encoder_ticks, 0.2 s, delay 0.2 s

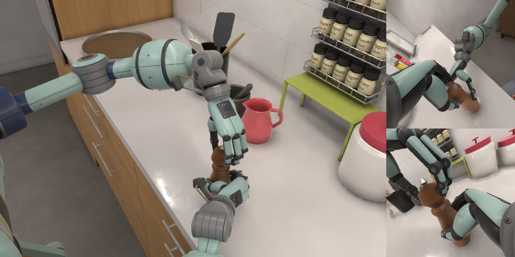R joints 34 28 -33 114 -142 55 -101, 583 -29 997, 15 85 -50, 99 -17 1, 46, tips 16 15 124, 21 75 125, 4 78 125, -12 74 122. L joints 92 16 -75 70 109 -77 -40, 582 -29 1085, 0 0 -100, 5 100 0, 41, tips 15 -19 124, 22 -76 125, 4 -75 126, -12 -68 122. Torso joints 393. Camera 226 -494 1636, 40 67 -63, 86 -51 0
2431,2371,1672,3349,434,2678,903,46,16,15,124,21,75,125,4,78,125,-12,74,122,3100,2235,1197,2839,3293,1176,1598,41,15,-19,124,22,-76,125,4,-75,126,-12,-68,122,393

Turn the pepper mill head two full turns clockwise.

2432,2372,1672,3348,437,2676,901,32,15,52,113,20,54,119,4,67,123,-12,68,121,3101,2248,1192,2868,3274,1201,1646,44,15,-17,124,22,-77,125,4,-76,126,-12,-70,122,393
